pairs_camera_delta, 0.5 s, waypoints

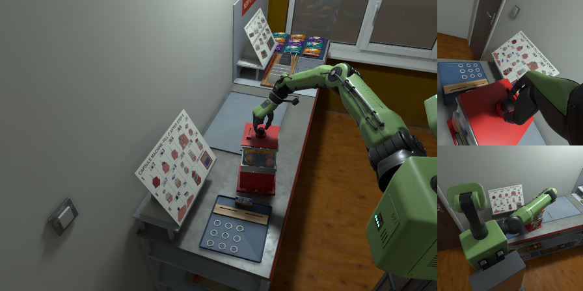R 191 -73 1368, 2 74 67, -94 24 -24, 19, tips 11 24 124, 18 72 126, 7 44 70, -10 41 62. Base. Camera 1210, -2 -74 -67

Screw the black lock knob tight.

position x=+0 y=+0 z=+0 rotation rx=+0.1 ry=+0.0 rz=+0.0 grip=-19 thumb thumb_x=-7 thumb_y=+17 thumb_z=+0 index index_x=+8 index_y=-16 index_z=-1 middle middle_x=+0 middle_y=+0 middle_z=+0 ring ring_x=+0 ring_y=+0 ring_z=+0
